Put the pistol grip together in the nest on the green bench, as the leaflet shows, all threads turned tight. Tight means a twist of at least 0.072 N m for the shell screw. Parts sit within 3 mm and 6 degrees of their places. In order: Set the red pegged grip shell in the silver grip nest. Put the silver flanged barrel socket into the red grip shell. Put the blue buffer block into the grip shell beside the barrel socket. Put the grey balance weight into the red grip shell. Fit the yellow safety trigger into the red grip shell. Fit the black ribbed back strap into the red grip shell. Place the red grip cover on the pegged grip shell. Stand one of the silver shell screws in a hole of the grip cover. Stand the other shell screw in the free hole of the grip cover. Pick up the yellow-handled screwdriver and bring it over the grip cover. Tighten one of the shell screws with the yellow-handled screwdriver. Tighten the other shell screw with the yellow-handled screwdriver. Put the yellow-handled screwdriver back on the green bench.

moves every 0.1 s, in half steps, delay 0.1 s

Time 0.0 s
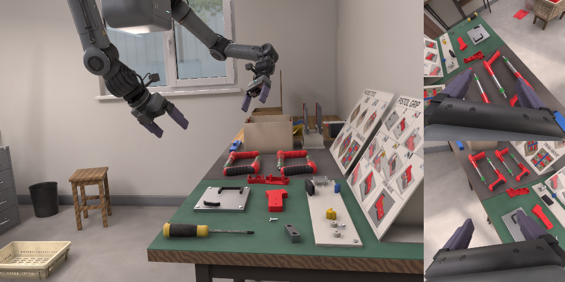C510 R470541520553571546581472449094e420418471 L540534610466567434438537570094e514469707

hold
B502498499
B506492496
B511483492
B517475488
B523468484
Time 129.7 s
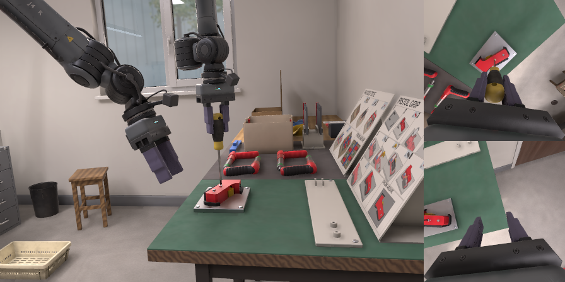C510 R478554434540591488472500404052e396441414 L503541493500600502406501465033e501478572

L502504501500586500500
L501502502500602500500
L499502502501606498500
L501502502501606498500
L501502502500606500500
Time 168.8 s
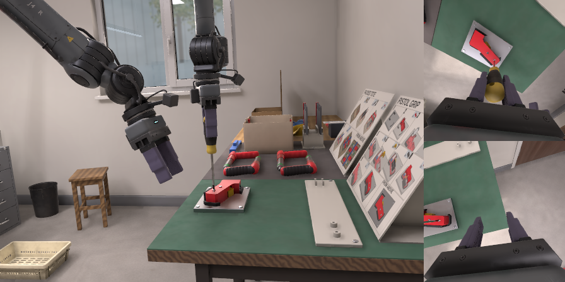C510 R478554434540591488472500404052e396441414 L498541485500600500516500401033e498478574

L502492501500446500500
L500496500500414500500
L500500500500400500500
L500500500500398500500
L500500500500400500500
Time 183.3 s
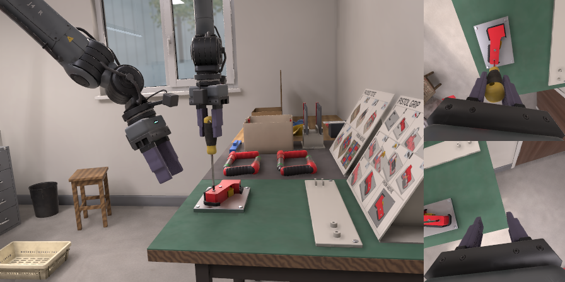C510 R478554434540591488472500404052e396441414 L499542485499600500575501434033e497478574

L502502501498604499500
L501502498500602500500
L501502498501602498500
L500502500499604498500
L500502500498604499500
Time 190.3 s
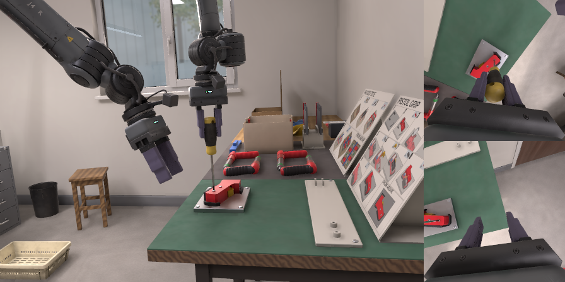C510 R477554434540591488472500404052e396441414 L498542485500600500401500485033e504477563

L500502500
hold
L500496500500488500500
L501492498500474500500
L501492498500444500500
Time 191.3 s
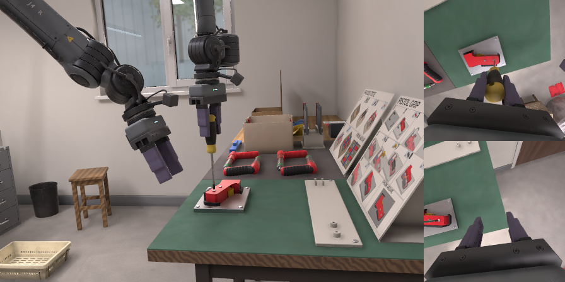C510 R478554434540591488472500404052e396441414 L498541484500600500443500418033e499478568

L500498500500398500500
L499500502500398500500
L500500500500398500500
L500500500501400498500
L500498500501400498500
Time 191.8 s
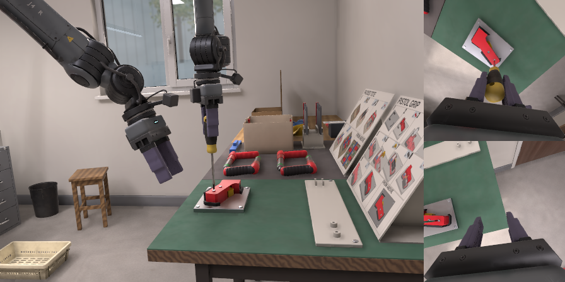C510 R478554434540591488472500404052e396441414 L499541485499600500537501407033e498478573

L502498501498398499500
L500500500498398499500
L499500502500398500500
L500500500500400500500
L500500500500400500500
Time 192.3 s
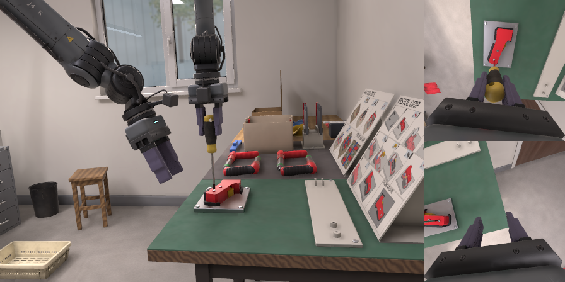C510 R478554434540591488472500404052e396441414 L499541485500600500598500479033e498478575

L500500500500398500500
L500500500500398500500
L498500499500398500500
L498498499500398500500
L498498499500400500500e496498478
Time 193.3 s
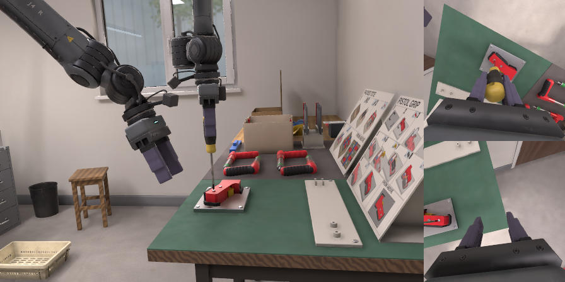C510 R478554434540591488472500404052e396441414 L498541485500600500485500599033e496478568

L502506501502544501500
L502502501500588500500
L501502502500604500500
L499502502501608498500
L500502500501608498500
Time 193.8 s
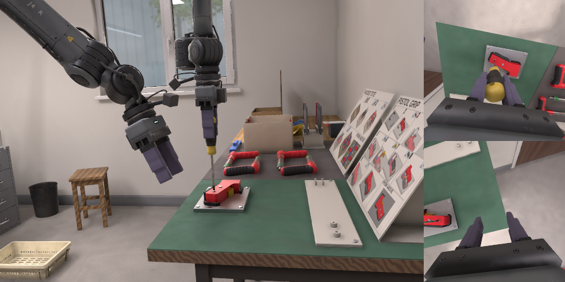C510 R478554434540591488472500404052e396441414 L498542485500600499530501595033e496478571

L502502501500608500500
L502502501501608498500
L500502500501608498500
L502502501501608498500
L500502500501606498500
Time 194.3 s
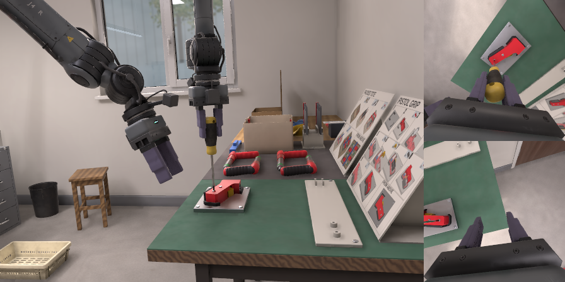C510 R478554434540591488472500404052e396441414 L499542485499600500598501522033e497478574

L502502501501606498500
L502502501501608498500
L502502501501606498500
L500502500501606498500
L500502500501608498500
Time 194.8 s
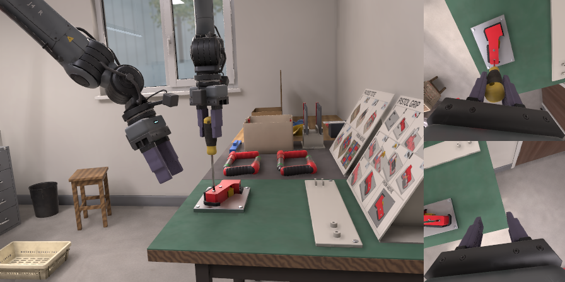C510 R478554434540591488472500404052e396441414 L499542485499600500569500427033e498478574

L500502500501608498500
L502502501500606500500
L500502500500606500500
L500502500499608498500
L500502500499608498500
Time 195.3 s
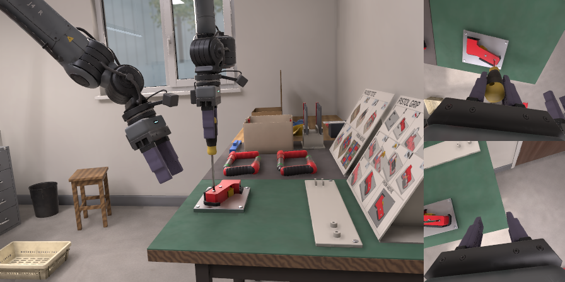C510 R478554434540591488472500404052e396441414 L499542484499600500473500404033e499478570

L500502500500608500500
L501502498500610500500e520496477
L500504500498610499500e522496482
L500504500498602499500e519498491
L500504500498564499500
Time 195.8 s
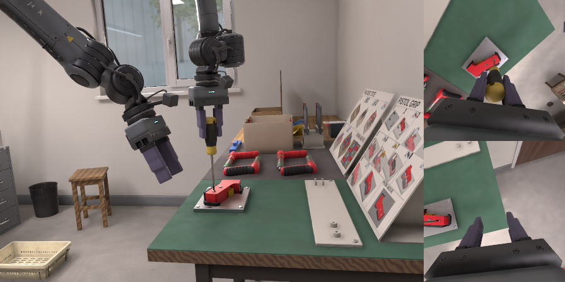C510 R478554434540591488472500404052e396441414 L498542484500600500404500473033e503477564

L500504500501524498500
hold
L499502502
hold
hold
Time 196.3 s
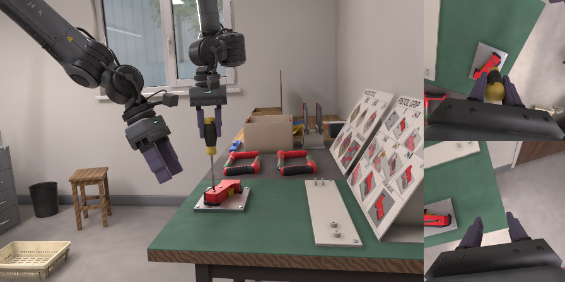C510 R478554434540591488472500404052e396441414 L498542484500600500400500500033e504477563

L500504500500494500500
L500502500500486500500
L500498500500488500500
L500492500
L500486500
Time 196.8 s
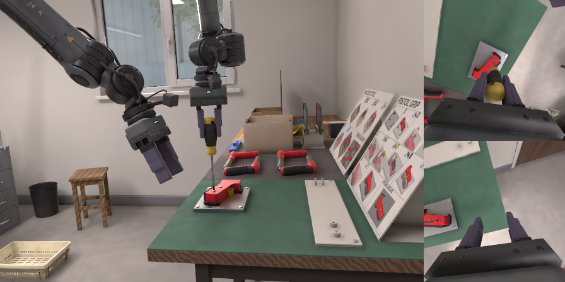C510 R478554434540591488472500404052e396441414 L498542484500600500400500494033e504477564

L501480498e465502506
L501474498498498499500e463502512
L502472499494496498500
L512482493482494497500
L517498491471492498500
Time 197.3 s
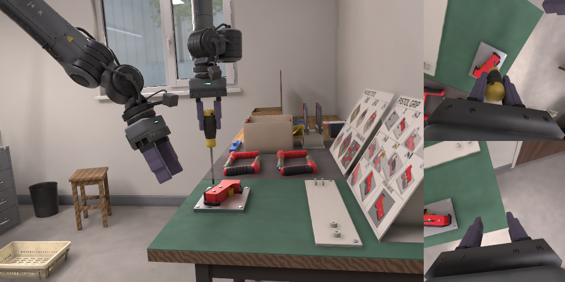C510 R477554434540591488472500404052e396441414 L499536484501600498400500493033e496478566

L519512491467492498500
R502500501 L519522491465490498500
R508498507499504502500 L519528493463490497500e647446538
R518494516501510502500 L521530494464490495500
R533490531503520505500 L522528496464490495500
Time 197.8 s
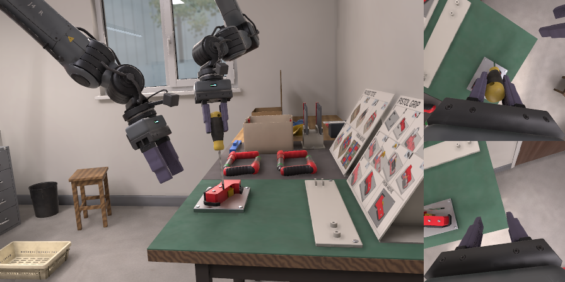C510 R478554434540591487471500404052e396442414 L503539481506595468401500484033e534470578

R547484539503528509500 L523528492464490493500
R558482549505532510500 L526528495463488491500
R558480549505532510500 L525526493463488491500
R558480551505532510500 L525526493466490490500
R558480551505534510500 L525526493466490490500
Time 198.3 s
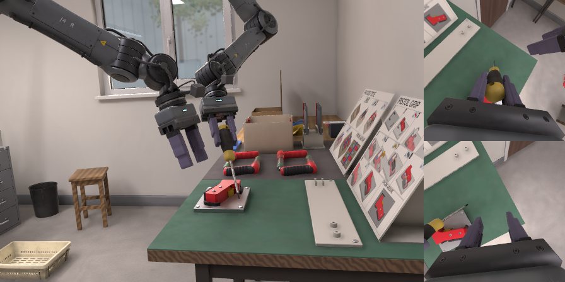C510 R491550446529594482448500415052e401455425 L509547479516578440403500474033e547463578

R558482551508534509500 L525524495464490489500
R558482551508534509500 L525524495464490487500
R557482553508532509500 L523524494466490488500
R560484551508532507500 L522522496468490488500
R558490551508532507500 L518518497472490487500
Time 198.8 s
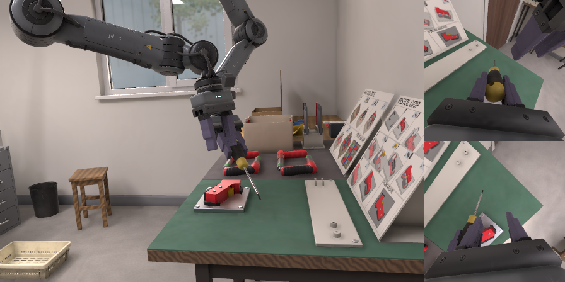C510 R507544460515597482423500436052e418470438 L516554478529553420406500465033e536470575

R556496548509532505500 L513514498478492489500
R547508537507526504500 L509510498485494493500
R536522527505518504500 L506506500490498497500
R519524512504510501500
R506520502
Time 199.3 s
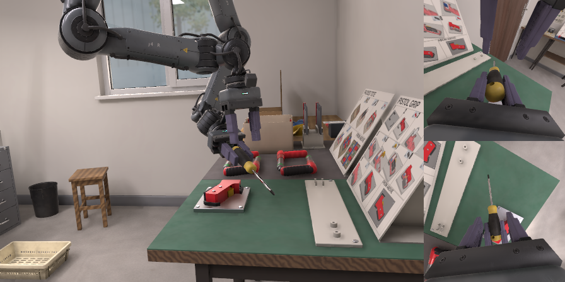C510 R521545472506599486409499458052e435477450 L519558477538535414408500460033e522475571

R499512498
hold
hold
hold
R501510498
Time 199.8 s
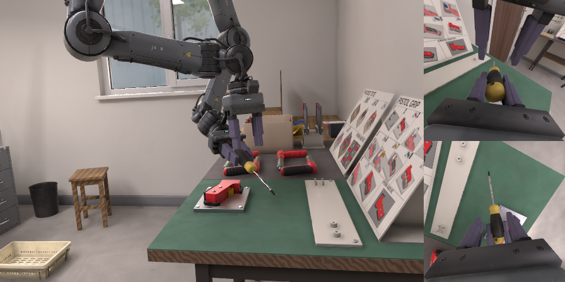C510 R522548472506599487409500459052e435477453 L519558477537534414408500460033e522475571

R501522496
R499534496502500501500e500502529
R500542494e500502534
R501542496
R502538494
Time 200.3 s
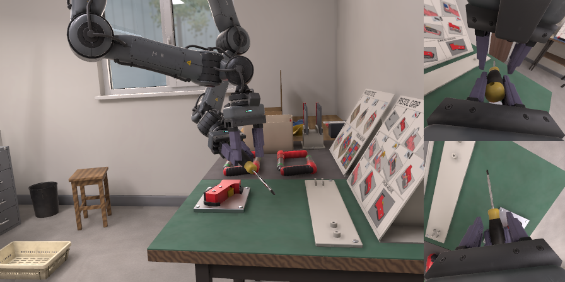C510 R522556471505599488409500459052e435477458 L519558477537535414408500460033e521475571

R501526496
R501516498
hold
hold
R500500500500500500468
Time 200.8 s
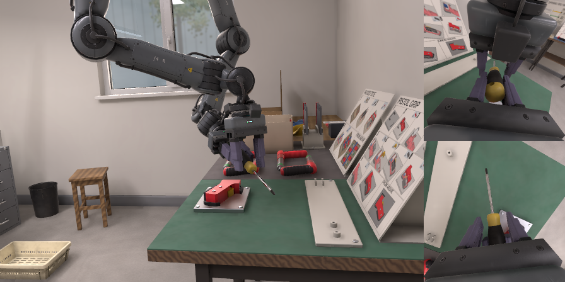C510 R522562470505599488409500459052e436478460 L519558477537534414408500460033e521475571

hold
hold
hold
hold
R500500500
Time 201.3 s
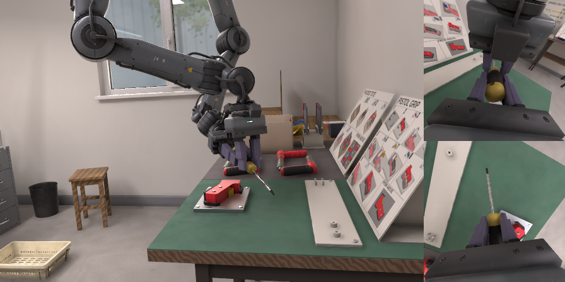C510 R522562470505599488409500459028e436478460 L519558477537534414408500460033e521475571

hold
L500500500500498500500
R500500500500502500490
R500500500500502500500
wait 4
L500500500500498500519
hold
hold
hold
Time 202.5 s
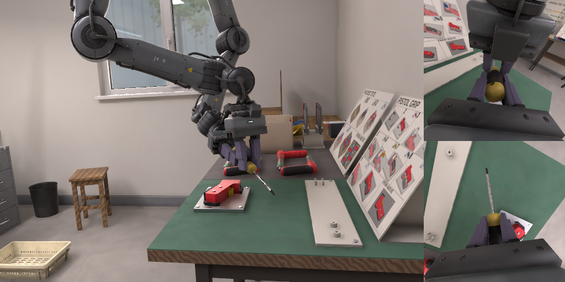C510 R522562470505599488409500459028e436478460 L519558477538535414408500460033e521475571

hold
hold
hold
hold
L498498506
L493492517
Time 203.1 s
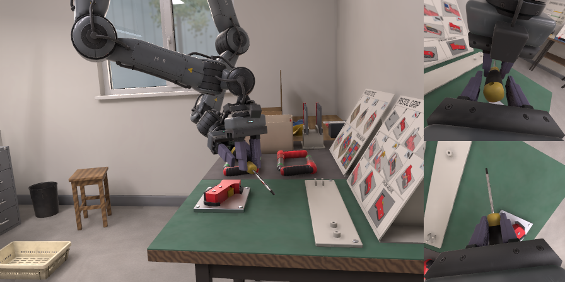C510 R522562470505599488408500460028e437478461 L519558477538535414409500459052e521475571

L485486537
L474478559e507498559
L467470574e506496571
L466466578e503492572
R497500495498496499500 L472466567e501490567
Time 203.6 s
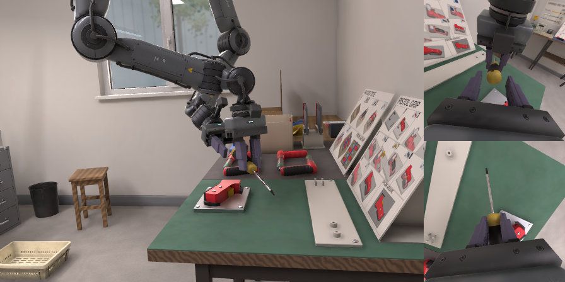C510 R522562470505599488408500460028e437478461 L514553489538535414409500459052e523474583

R491500489498492499500 L477468554e498490556
R483500480497484497500 L482476538e495492544
R473502471493474496500 L489484524e493494531
R465502464493466496500 L492492512e494498519
R462502461493464496500
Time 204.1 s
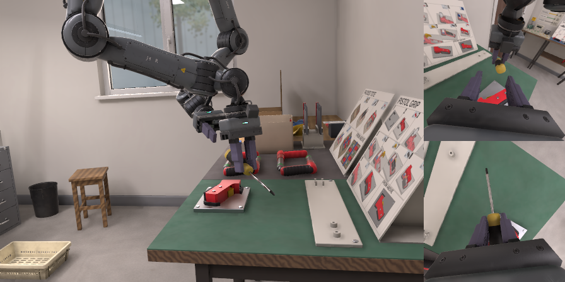C510 R519562467509599486414500448028e432477456 L508545503538535414409500459052e523472597

R463502462492464493500 L500500500
R465502462492464491500e452478458
R465502464494464492500
R462504466493464494500
R463504462494464492500
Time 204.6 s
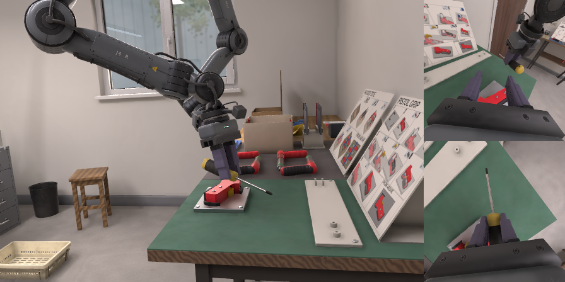C510 R508563456520597484437500422028e418471444 L508545504538535414409500459052e522472598

R463504462496464493500
R463508464496466493500
R465514464497466491500e471466458
R464524466497464491500e478470462
R462538466498464491500e490476465
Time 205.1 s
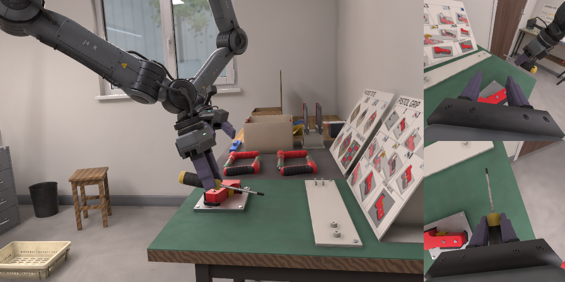C510 R498565446533594488467500406028e409462430 L508545504538535414409500459052e522472598

R469556472498470491500
R479574479500478494500
R488576492501488498500
R497560497
R500542500
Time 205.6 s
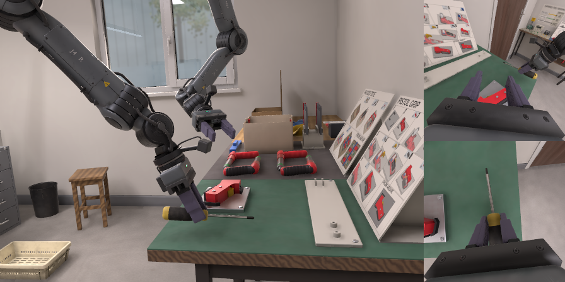C510 R491582439540591497491500400028e412462427 L508545504538535414409500459052e522472598

R500528500
R500514500
hold
R500500500
hold
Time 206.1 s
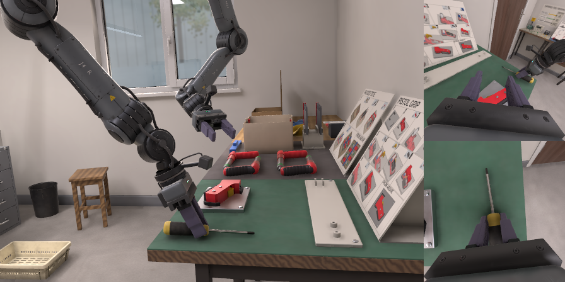C510 R491589439540592496491500400028e416466430 L508545504538535414409500459052e522472598

R500500500
hold
R500502500
R500504500
hold
hold
R500504500500500500516
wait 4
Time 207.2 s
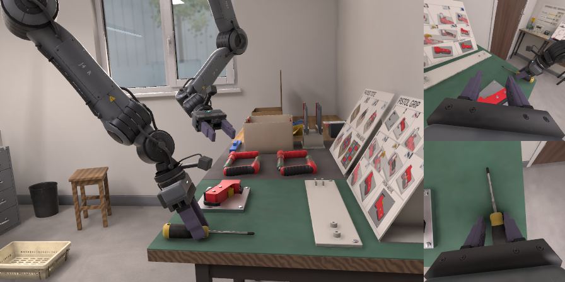C510 R491589439541591497491500400044e416466431 L508545504538535414409500459052e522472598

hold
R500490500
R500474500
R498448499499500498500
R494418498e451460468
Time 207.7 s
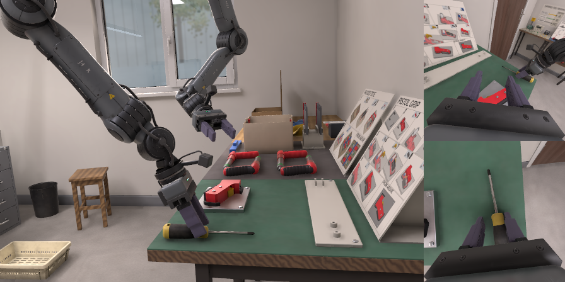C510 R491586440540591497491500400044e415465429 L508545504538535414409500459052e522472598

R484404499499500489500
R470406503499500477500
R458418506499500470500
R461434505497500470500
R472454502497500476500
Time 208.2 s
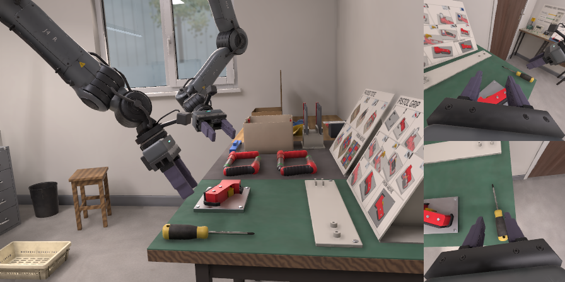C510 R485563440553584495491500400044e399450421 L508545504538535414409500459052e522472598

R482472503498500485500
R491484502498500491500
hold
R498500499
hold
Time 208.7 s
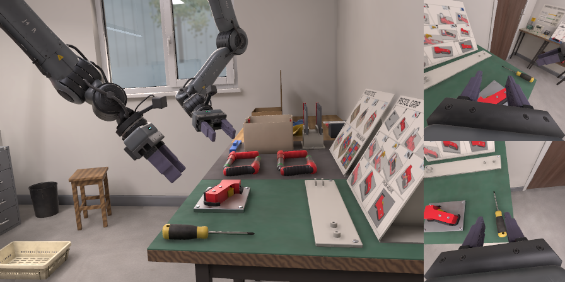C510 R481555440564577494491500400044e393444420 L508545504538535414409500459052e522472598

hold
hold
hold
hold
hold
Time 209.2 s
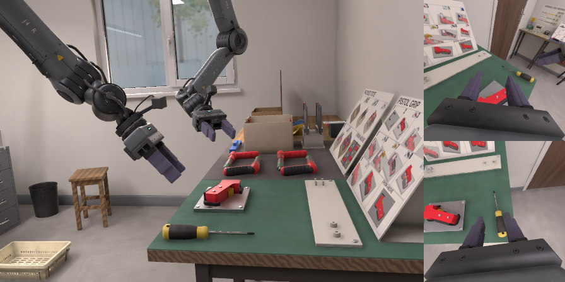C510 R480555440564577494491499400044e393444420 L508545504538535414409500459052e522472598

hold
hold
hold
hold
hold
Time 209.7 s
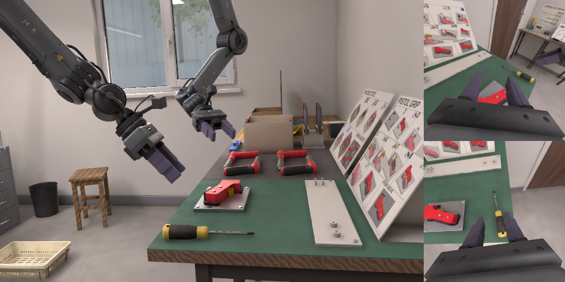C510 R480556440564577494491499400044e393444420 L508545504538535414409500459052e522472598

done
